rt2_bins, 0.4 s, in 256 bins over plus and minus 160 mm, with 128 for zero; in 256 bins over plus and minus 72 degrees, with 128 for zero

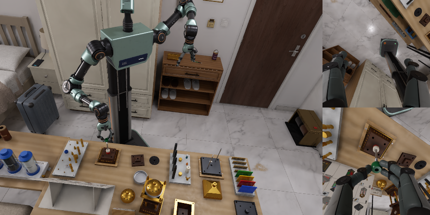R 372 -359 209, 19 -3 -98, 18 98 0, 17, tips 0 -18 146, 12 15 146, -12 17 148. L 313 326 581, 0 0 -100, 0 -100 0, 126, tips 0 75 145, 12 -74 147, -12 -74 147. Base. Camera 1280 -697 1377, -56 49 -67, 59 80 9

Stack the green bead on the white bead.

0 128 128 107 128 128 128 251 128 128 128 128 128 128 128 128 128 128 128 128 128 128 128 0 128 128 128 128 128 128 128 128 128 128 128 128
